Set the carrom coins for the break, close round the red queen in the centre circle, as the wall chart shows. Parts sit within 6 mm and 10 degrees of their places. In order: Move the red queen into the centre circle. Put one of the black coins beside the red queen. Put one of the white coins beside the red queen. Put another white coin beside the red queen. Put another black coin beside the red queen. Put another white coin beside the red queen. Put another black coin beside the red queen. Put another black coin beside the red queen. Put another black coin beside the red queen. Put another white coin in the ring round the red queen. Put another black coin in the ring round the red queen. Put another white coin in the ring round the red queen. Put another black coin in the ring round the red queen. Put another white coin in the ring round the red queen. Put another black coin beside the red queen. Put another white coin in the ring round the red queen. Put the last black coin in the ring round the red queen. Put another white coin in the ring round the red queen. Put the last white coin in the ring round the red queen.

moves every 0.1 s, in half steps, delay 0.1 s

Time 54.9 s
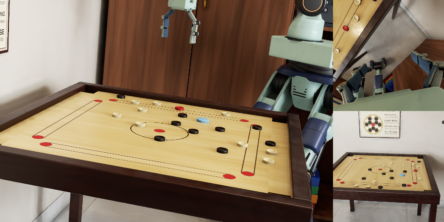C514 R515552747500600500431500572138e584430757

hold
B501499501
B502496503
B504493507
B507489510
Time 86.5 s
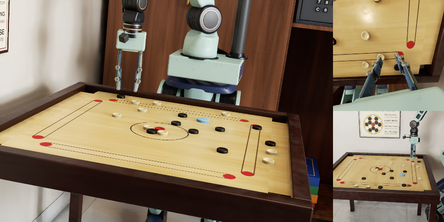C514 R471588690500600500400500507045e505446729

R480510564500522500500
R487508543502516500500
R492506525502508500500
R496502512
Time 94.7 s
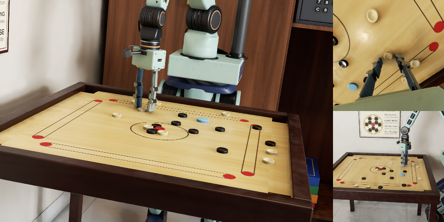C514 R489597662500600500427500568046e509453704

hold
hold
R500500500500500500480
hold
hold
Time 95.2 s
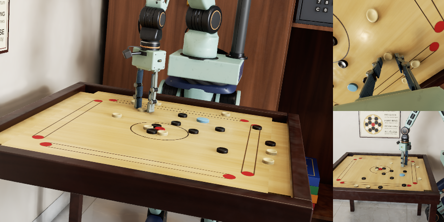C514 R489598662500600500427500568038e509453704

hold
R500500500500500500494
hold
R500490500
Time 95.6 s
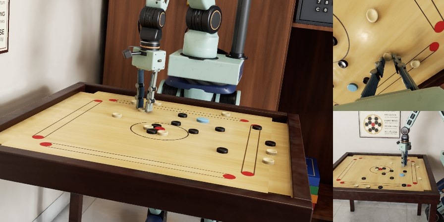C514 R489598662500600500427500568029e509453704

R500476500
R506470489500504500500e507490517
R515476466500510500500
R525482441500518500500
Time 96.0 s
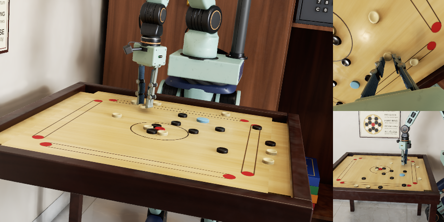C514 R490593661500600500428500570029e511451707

R539484421500526500500
R544488410500530500500
R545494406500532500500
R543502405498532500500
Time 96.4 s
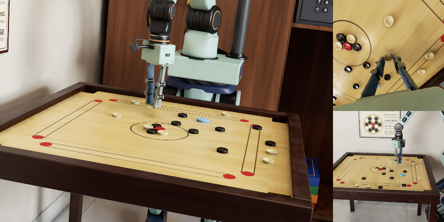C514 R499590643500600501444499583029e516455697

R543508407498530500500
R540512415498528500500
R533516428498524500500
R524514449498516500500
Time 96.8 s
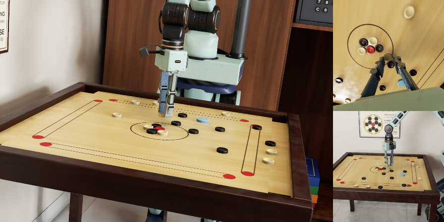C514 R508592623500600501464499593029e521463685

R515510468498510500500
R509506483498506500500
hold
hold
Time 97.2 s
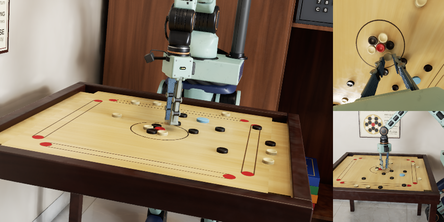C514 R511594617500600500470500596029e522465682

hold
R498510500
R498520500
R496520499
